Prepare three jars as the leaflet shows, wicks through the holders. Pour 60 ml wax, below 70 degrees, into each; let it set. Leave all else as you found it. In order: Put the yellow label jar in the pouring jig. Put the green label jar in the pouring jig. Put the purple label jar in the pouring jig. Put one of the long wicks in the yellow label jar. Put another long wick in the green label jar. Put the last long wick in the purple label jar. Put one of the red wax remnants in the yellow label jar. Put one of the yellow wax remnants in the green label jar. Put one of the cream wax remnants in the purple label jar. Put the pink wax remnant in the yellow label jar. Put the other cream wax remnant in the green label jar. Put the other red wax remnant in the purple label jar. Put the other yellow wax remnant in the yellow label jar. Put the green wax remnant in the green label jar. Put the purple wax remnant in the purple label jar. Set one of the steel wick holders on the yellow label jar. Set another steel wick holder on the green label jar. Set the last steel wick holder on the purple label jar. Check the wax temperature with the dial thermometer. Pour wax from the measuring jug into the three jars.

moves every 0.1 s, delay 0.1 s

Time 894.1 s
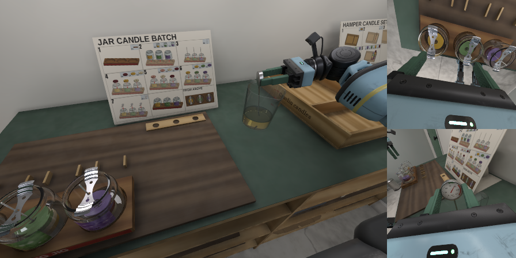C543 R554557372403525509509500600047e620559293 L409555275500600500596500527108e364529218 E484542

hold
hold
hold
hold
hold
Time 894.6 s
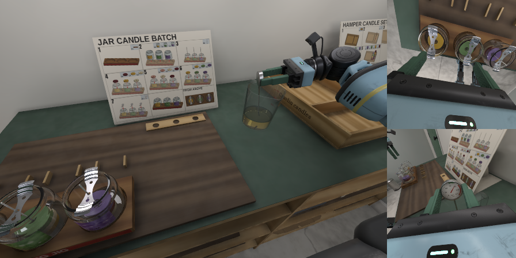C543 R554557372403525509509500600047e620559293 L409555275500600500596500527108e364529218 E484542

hold
hold
hold
hold
hold
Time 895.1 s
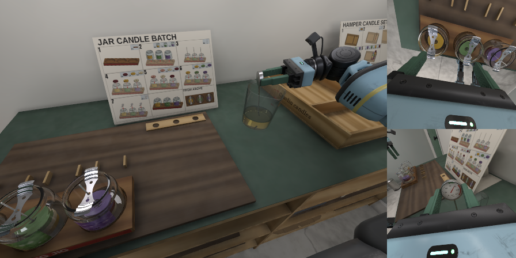C543 R554557372403525509509500600047e620559293 L409555275500600500596500527108e364529218 E484542

hold
hold
hold
hold
hold
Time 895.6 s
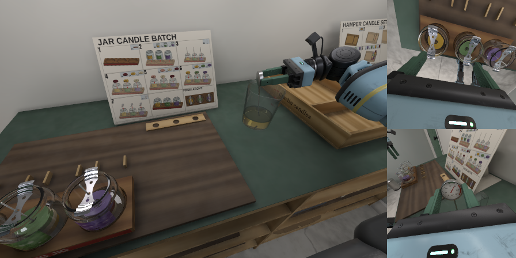C543 R554557372403525509509500600047e620559293 L409555275500600500596500527108e364529218 E484542

hold
hold
hold
hold
hold
